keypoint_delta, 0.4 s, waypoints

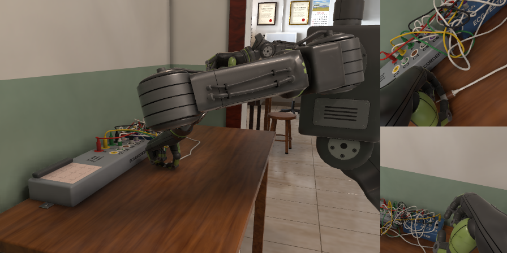R 89 93 1181, -49 76 -42, -87 -38 32, 13, tips 17 27 106, 17 67 108, 6 43 74, -10 40 66, -21 39 60. L -70 338 879, 4 100 7, 87 0 -49, 1, tips 18 -35 106, 19 -56 107, 7 -45 63, -10 -42 56, -22 -42 51. Base. Camera 333, 0 23 97, 100 -1 0

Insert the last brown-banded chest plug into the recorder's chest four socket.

R481509468508503497493497502t499494501i499506500m499500500r500500499l500500500 L499480500498500504506501500t501492497i502507497m500500500r499499499l500500500 B500500500
